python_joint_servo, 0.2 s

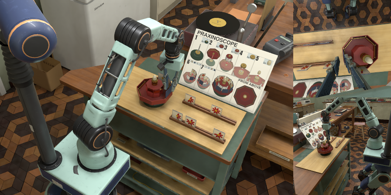R joints 16 28 15 98 -8 55 -6, 529 -38 949, 0 0 -100, -15 99 0, 22. Torso joints 328. Base. Camera -506 -549 1996, 61 38 -70, 53 -85 0
arm.servo_j([0.283, 0.493, 0.266, 1.714, -0.148, 0.956, -0.109])
arm.gripper.move(0.022)
torso.move(0.328)
base.move(0.000, 0.000, 0.000)

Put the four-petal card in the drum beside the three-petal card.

arm.servo_j([0.382, 0.459, 0.335, 1.754, -0.175, 0.960, -0.451])
